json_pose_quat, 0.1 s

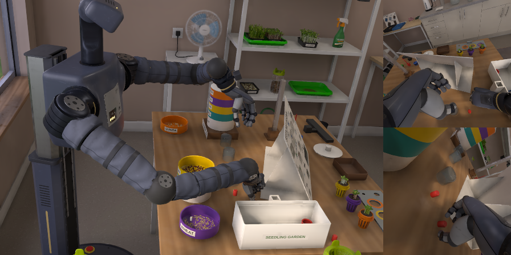R 633 54 23, 35 4 -93, -12 99 0, 20, tips 15 22 125, 15 71 126, 6 43 74, -10 40 66, -22 39 59. L 555 144 275, 14 -32 -94, -80 -60 8, 33, tips 15 -23 124, 21 -71 125, 4 -71 126, -12 -71 122, -28 -74 109. Base. Camera 578 -1170 885, -14 88 -44, 98 20 8
{"right": {"position": [0.633, 0.054, 0.023], "rotation": [0.181, -0.061, 0.982, 0.010], "gripper": 0.020, "thumb": [0.015, 0.022, 0.125], "index": [0.015, 0.071, 0.126], "middle": [0.006, 0.043, 0.074], "ring": [-0.010, 0.040, 0.066], "little": [-0.022, 0.039, 0.059]}, "left": {"position": [0.555, 0.144, 0.275], "rotation": [0.114, 0.883, -0.434, 0.138], "gripper": 0.033, "thumb": [0.015, -0.023, 0.124], "index": [0.021, -0.071, 0.125], "middle": [0.004, -0.071, 0.126], "ring": [-0.012, -0.071, 0.122], "little": [-0.028, -0.074, 0.109]}, "base": [0.000, 0.000, 0.000]}

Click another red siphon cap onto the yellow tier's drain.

{"right": {"position": [0.633, 0.054, 0.020], "rotation": [0.182, -0.060, 0.981, 0.010], "middle": [0.006, 0.044, 0.075], "little": [-0.021, 0.039, 0.060]}, "left": {"ring": [-0.012, -0.072, 0.122]}}
